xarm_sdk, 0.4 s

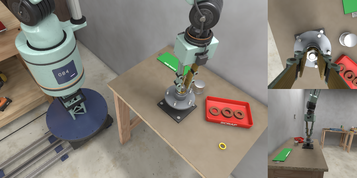R 674 314 166, 0 0 -100, 35 94 0, 29. Base. Camera 947 -194 805, -48 40 -78, 65 76 0
arm.set_servo_cartesian([674.2, 313.5, 165.8, -179.8, 0.0, 159.8])
arm.set_gripper_position(142)
base.move(0.0, 0.0, 0.0)

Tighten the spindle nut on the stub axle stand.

arm.set_servo_cartesian([674.1, 313.4, 165.8, -179.8, 0.0, 154.0])
arm.set_gripper_position(5)
base.move(0.0, -0.2, 0.0)
